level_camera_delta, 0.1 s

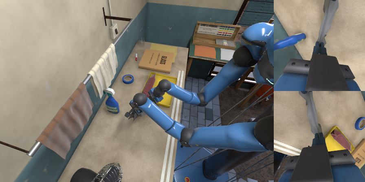R 88 830 632, -31 93 18, -51 -33 79, 3. L -20 829 553, -14 94 31, 58 33 -75, 4. Base. Camera 1845, -1 75 66, 100 1 0

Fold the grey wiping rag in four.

R497495529503490501497 L504496521502491501499 B500500500
